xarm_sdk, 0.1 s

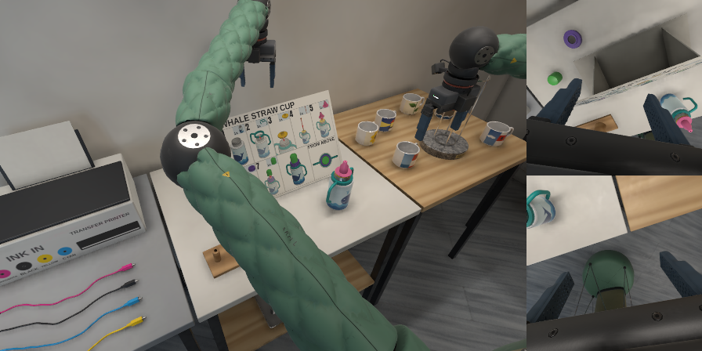R 600 -203 296, 0 0 -100, 0 -100 0, 110. L 975 161 343, 0 0 -100, -50 -87 0, 80. Base. Camera 147 455 744, 70 -25 -67, -37 -93 -3
right.set_servo_cartesian([599.7, -203.4, 295.5, -179.9, 0.1, -0.1])
right.set_gripper_position(850)
left.set_servo_cartesian([975.1, 161.3, 342.8, 180.0, -0.2, -29.9])
left.set_gripper_position(615)
base.move(0.0, 0.0, 0.0)

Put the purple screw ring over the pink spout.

right.set_servo_cartesian([599.3, -203.7, 295.8, -180.0, 0.1, -0.1])
left.set_servo_cartesian([974.8, 160.9, 343.3, 179.9, -0.2, -29.9])
base.move(2.9, 20.2, -1.0)
